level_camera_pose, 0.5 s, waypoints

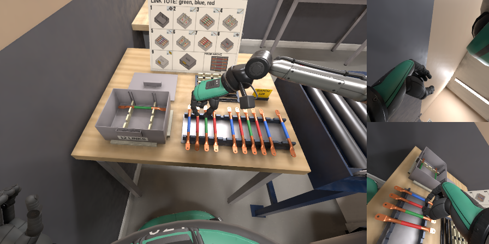R 66 399 329, -2 100 2, -98 -3 21, 5, tips 15 33 124, 16 61 126, 7 44 74, -10 41 66, -21 39 59. L -269 289 47, 33 -61 71, 89 46 -2, 21, tips 15 -29 124, 21 -64 126, 4 -65 125, -12 -65 122, -28 -67 110. Base. Head -10 49. Camera 482, 1 81 59, 100 -1 0
R516600332498600502402497521005t500500500i500500500m500500500r500500500l500500500 L433572262533439571589546498021t500500500i500500500m500500500r500500500l500500500 B500500500 E500500

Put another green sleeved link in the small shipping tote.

R522607331500600500400500507005t499500500i499500500
